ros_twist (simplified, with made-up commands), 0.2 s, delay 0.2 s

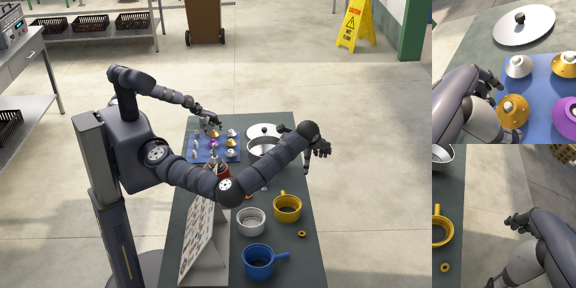R 537 -480 365, 0 0 -100, 87 50 0, 96, tips 15 -12 123, 21 106 124, 4 106 125, -13 107 122, -28 104 102. L 586 384 39, 0 -26 -96, -100 3 -1, 47, tips 15 -4 125, 14 -89 126, 6 -43 74, -10 -40 66, -21 -39 59. Base. Camera -337 -1480 1336, 37 74 -55, 87 -49 -7

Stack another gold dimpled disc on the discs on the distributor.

right_twist: {linear: {x: 0.000, y: 0.000, z: 0.000}, angular: {x: 0.00, y: 0.00, z: 0.00}}
right_gripper: {position: 0.096}
right_thumb: {thumb_x: 0.000, thumb_y: 0.000, thumb_z: 0.000}
right_index: {index_x: 0.000, index_y: 0.000, index_z: 0.000}
right_middle: {middle_x: 0.000, middle_y: 0.000, middle_z: 0.000}
right_ring: {ring_x: 0.000, ring_y: 0.000, ring_z: 0.000}
right_little: {little_x: 0.000, little_y: 0.000, little_z: 0.000}
left_twist: {linear: {x: 0.000, y: 0.001, z: -0.006}, angular: {x: 0.00, y: 0.00, z: 0.00}}
left_gripper: {position: 0.047}
left_thumb: {thumb_x: 0.000, thumb_y: 0.000, thumb_z: 0.000}
left_index: {index_x: 0.000, index_y: 0.000, index_z: 0.000}
left_middle: {middle_x: 0.000, middle_y: 0.000, middle_z: 0.000}
left_ring: {ring_x: 0.000, ring_y: 0.000, ring_z: 0.000}
left_little: {little_x: 0.000, little_y: 0.000, little_z: 0.000}
cmd_vel: {linear: {x: 0.000, y: 0.000}, angular: {z: 0.00}}
